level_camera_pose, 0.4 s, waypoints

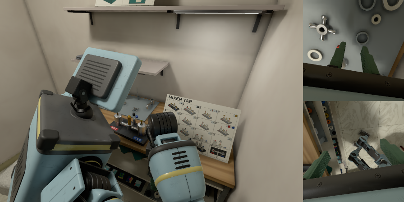R 33 470 313, 0 100 0, -30 0 -95, 110. L -287 624 1156, 0 100 2, 56 -2 83, 34. Base. Camera 687, 1 51 86, 100 -1 0
R508617328500600500470500405110 L428656539500600502556498583034 B500500500

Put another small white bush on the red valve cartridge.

L421658555500600500535500594034
